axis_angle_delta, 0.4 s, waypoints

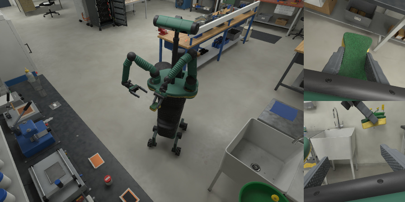R 316 -241 195, 34 93 -9, 93 -33 13, 110. L 478 -46 238, 63 -23 -74, -35 -94 0, 44. Base. Camera 1526 316 1328, -69 -26 -68, -34 94 -1

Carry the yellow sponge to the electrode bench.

right position: 0.1 -0.3 -0.1; rotation: 0.93 0.30 -0.21 0.2
left position: 0.2 -0.3 -0.1; rotation: 0.53 0.15 -0.83 0.9; gripper: 4.2
base: 1.5 -3.3 -1.0
